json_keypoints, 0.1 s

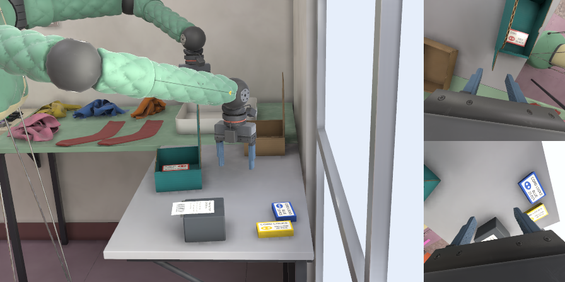R 867 -224 150, 0 0 -100, 93 -37 0, 82. L 733 212 241, -2 -10 -99, -100 -9 2, 50. Base. Camera 861 -1735 736, -4 95 -32, 100 2 -5
{"right": {"points": [867.7, -223.5, 270.0, 819.8, -204.5, 150.2, 914.5, -242.7, 149.8]}, "left": {"points": [734.8, 223.8, 360.5, 697.9, 208.4, 242.0, 768.0, 214.9, 240.2]}, "base": [0.0, 0.0, 0.000]}

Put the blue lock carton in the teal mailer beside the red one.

{"right": {"points": [919.3, -242.1, 270.2, 870.9, -228.5, 149.9, 969.3, -255.7, 150.6]}, "left": {"points": [735.0, 223.6, 360.7, 698.1, 208.4, 242.2, 768.2, 214.9, 240.4]}}
